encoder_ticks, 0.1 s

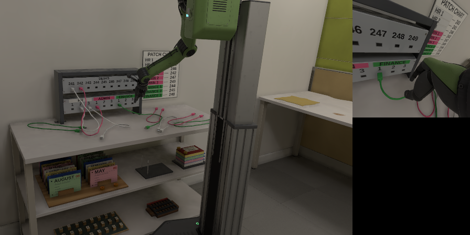R joints -25 45 78 -63 134, 234 -603 886, 23 -16 -96, -40 -92 6, 17, tips 15 24 124, 15 70 126, 7 43 74, -10 40 66. Torso joints 920. Base. Camera 525 1198 1352, -28 -91 -30, -96 27 7
1765,2559,2939,1328,3578,17,15,24,124,15,70,126,7,43,74,-10,40,66,920,0,0,2048

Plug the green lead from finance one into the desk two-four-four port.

1734,2550,2900,1496,3491,17,15,24,125,15,70,126,6,43,74,-10,41,65,920,0,0,2048
